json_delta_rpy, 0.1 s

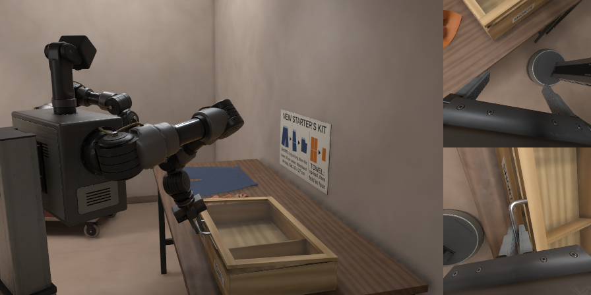R 446 -122 125, 42 -5 -91, 80 -46 39, 10. L 452 244 273, 5 -34 -94, -99 -17 1, 110. Base. Camera -429 -1138 717, 68 70 -22, 72 -70 -1

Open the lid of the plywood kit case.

{"right": {"position": {"x": 2.4, "y": -1.1, "z": 16.5}, "rotation": {"roll": -0.4, "pitch": -0.7, "yaw": 0.0}, "grip": 0.00}}
